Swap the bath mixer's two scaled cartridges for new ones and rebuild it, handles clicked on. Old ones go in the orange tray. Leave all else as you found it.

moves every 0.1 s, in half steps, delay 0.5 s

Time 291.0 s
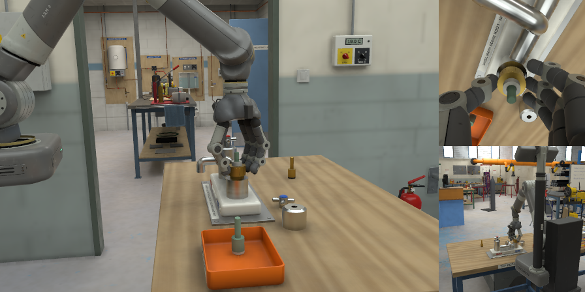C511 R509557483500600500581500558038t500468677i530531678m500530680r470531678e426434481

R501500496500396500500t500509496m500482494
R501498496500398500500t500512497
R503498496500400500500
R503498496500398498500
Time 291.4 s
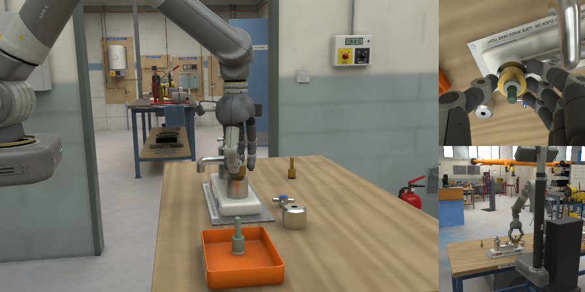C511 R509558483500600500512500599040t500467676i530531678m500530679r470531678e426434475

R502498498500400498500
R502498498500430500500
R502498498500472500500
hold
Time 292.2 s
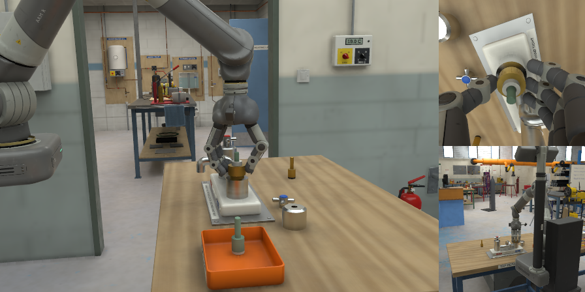C511 R508558483499600500402499519039t500467675i530531678m500529678r470531678e428436463

Rt500492500m500508500
Rt500501501m500501500
Rt500506501m500497500
hold
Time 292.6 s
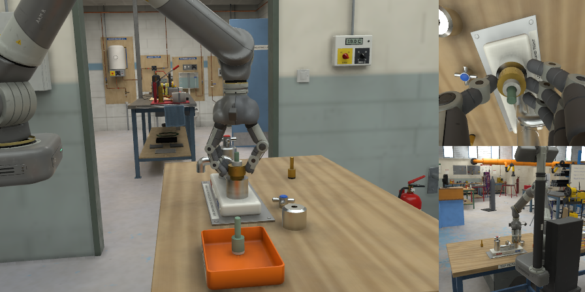C511 R509558483499600500401499516044t500465675i530531678m500532678r470531678e428436463

hold
Rt500502501
hold
hold
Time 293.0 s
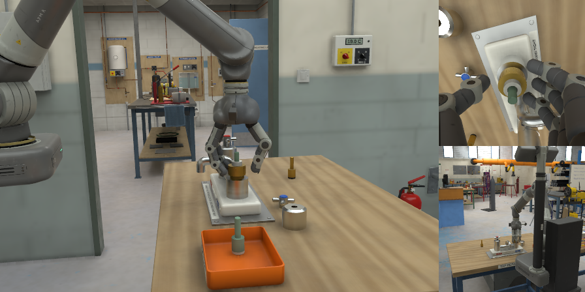C511 R509558483500600500401500517064t500455675i530531678m500542678r470531678e427436463

hold
R500500500500544500500
R500500500500590500500
R500500500498604500500
R500500500498604500500
R500498500500604500500
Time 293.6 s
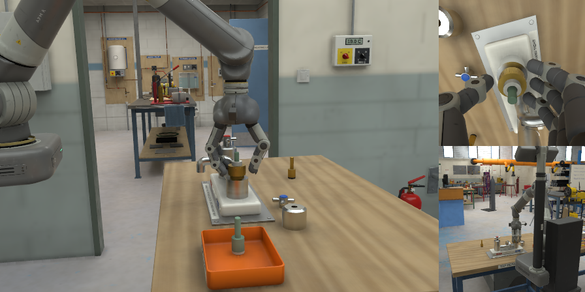C511 R509558483500600500401500517057t500459676i530531678m500539678r470531678e427436463

R498498500500604500500
R500500500500602500500
R500500500500604500500
R500500500500604500500
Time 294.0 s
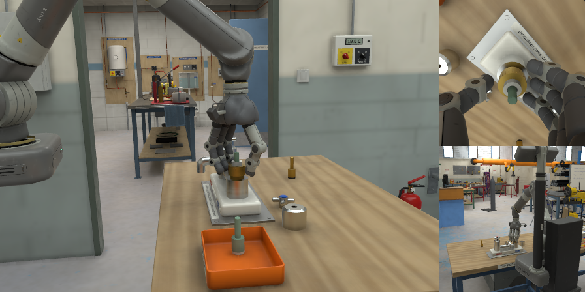C511 R509558483500600500431500573056t500459676i530531678m500539678r470531678e427435467

R500500500500604500500
R500500500500602500500
R500500500500602500500
R498500500498604500500
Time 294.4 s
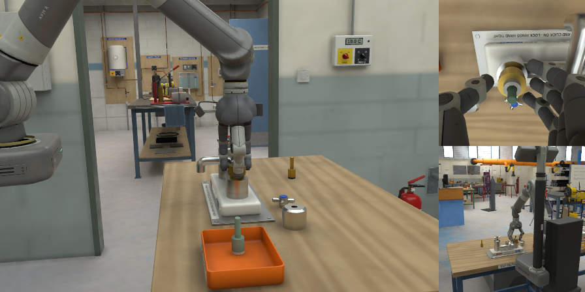C511 R509558483500600500505500600056t500459676i530531678m500539678r470531678e427435473

R498500500498604500500e497502536
R500500500500604500500
R500500500500604500500
R500500500500606500500
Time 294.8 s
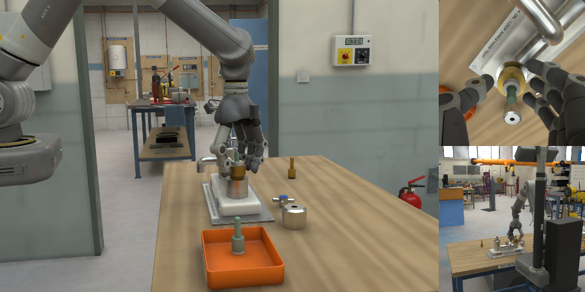C511 R509558483500600500575500566056t500459676i530531678m500539678r470531678e426434479

R500500500500608500500
R500500500500608500500
R500500500500608498500
R500500500498608500500
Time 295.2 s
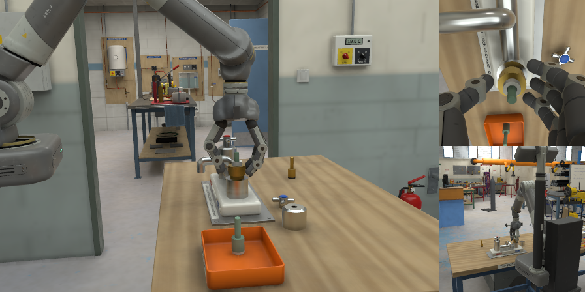C511 R509558483500600500599500490056t500459676i530531678m500539678r470531678e426435486

R500500500500608500500
R502500502500608500500
R498500500500608500500
R500500500498612500500
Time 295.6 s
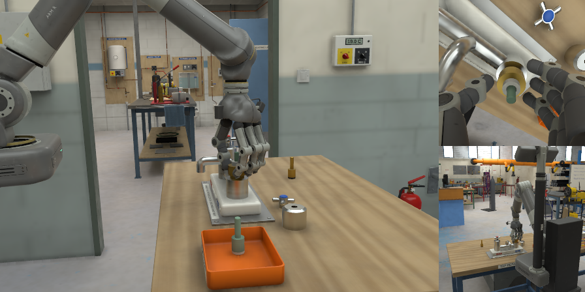C511 R509558483500600500559500419056t500459676i530531678m500539678r470531678e426436492

R500500500498614500500
R500500500500612500500
R500500500500612500500
R500500500500614500500
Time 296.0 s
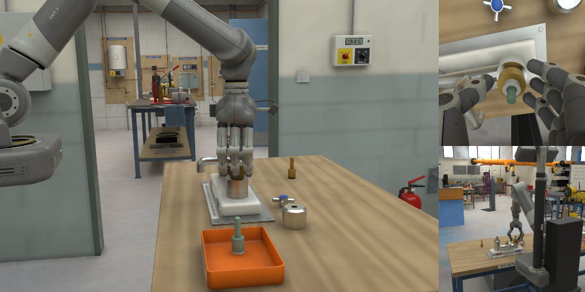C511 R509558483500600500478500402056t500459676i530531678m500539678r470531678e426438500

R500502502500614500500
R500502500500614500500
R500500500500598500500
R500500500500554500500
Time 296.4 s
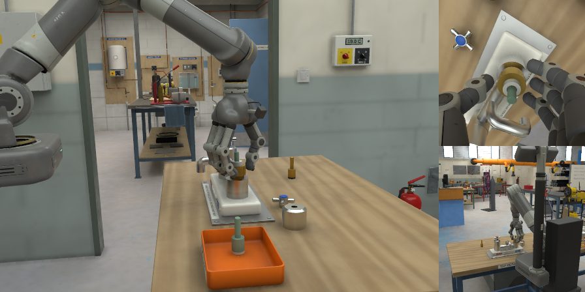C511 R509557483500600500411500455056t500459676i530531678m500539678r470531678e426442510

hold
hold
hold
Rt500510500m500487500
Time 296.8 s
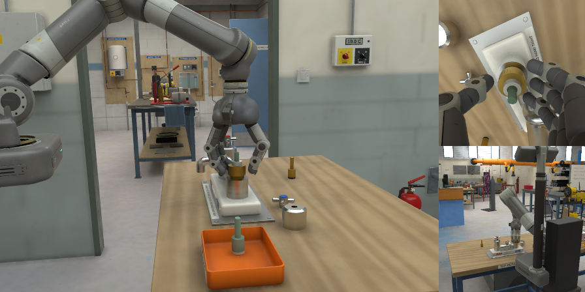C511 R509558483500600500408500540056t500459676i530531678m500539678r470531678e427450521

hold
Rm500488500
Rm500491500
Rt500503499m500486498
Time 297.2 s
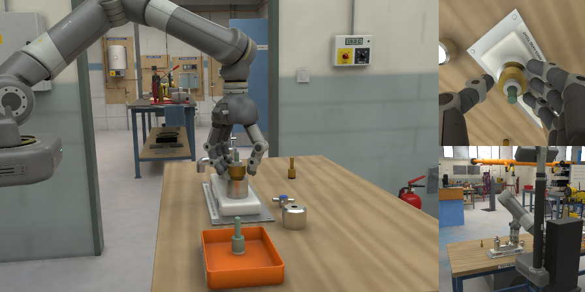C511 R509558483500600500415500553056t500459676i530531678m500539678r470531678e427452525

Rt500505499m500484497
Rt500507498m500482495
Rt500509497m500481494
Rt500511497
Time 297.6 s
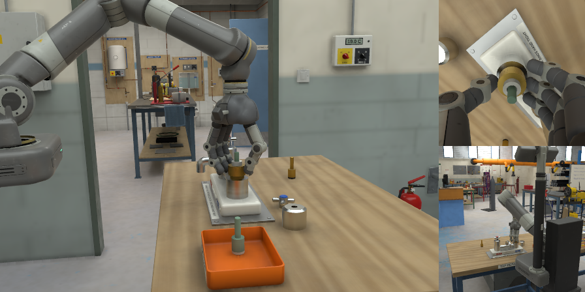C511 R509558483500600500415500552039t500467676i530531678m500530679r470531678e427452524

Rt500513496
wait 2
R500500498498456500500
R500500498498408500500
R500500498500394500500
R500500498500394500500
R502500498500392500500
R502500498500392500500
R500500500502394498500
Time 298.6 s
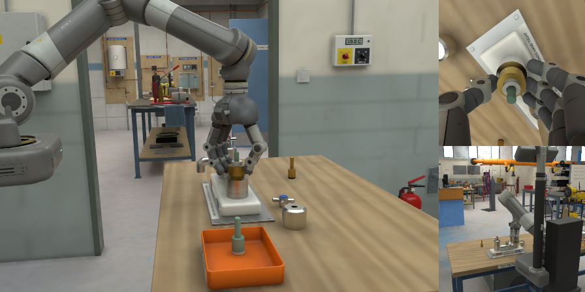C511 R509558483500600500408500539037t500468676i530531678m500529679r470531678e427451523

R500500500502394498500
R500500500500394500500
R502498500500394500500t500502500m500495498
R500500500502392500500t500503500m500491497
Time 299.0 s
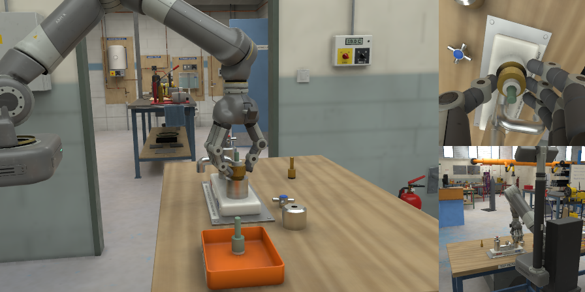C511 R509558483499600499409499458037t500468676i530531678m500529679r470531678e426444512

R500500500502392500500t500504500m500488495
R500500500500394500500t500506500m500484495
R500500500500394500500t500508499m500482494
R500500502502392500500t500511498
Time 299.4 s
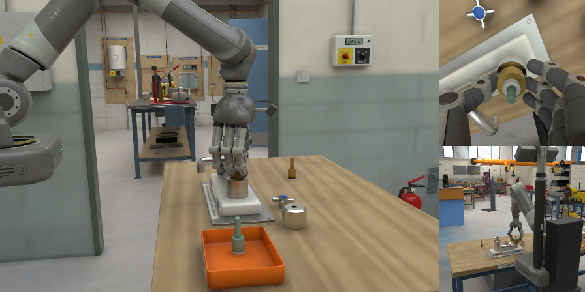C511 R509558483500600499469499405037t500468676i530531678m500528679r470531678e426439503

R500500500502392500500
R500500500500394500500
R498500500500394500500
R498500500500394500500
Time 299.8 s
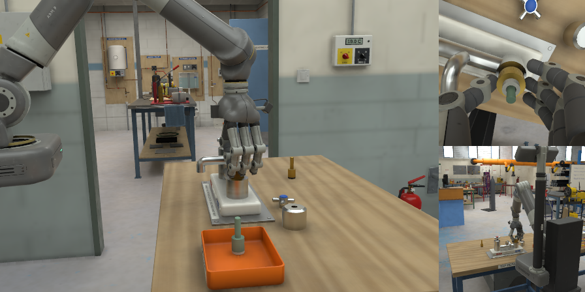C511 R509557482500600499550499413038t500467677i530531678m500528678r470531678e426436494

R498500500500394500500
R498500500500392500500
R500500500500392500500
R500500498500394500500
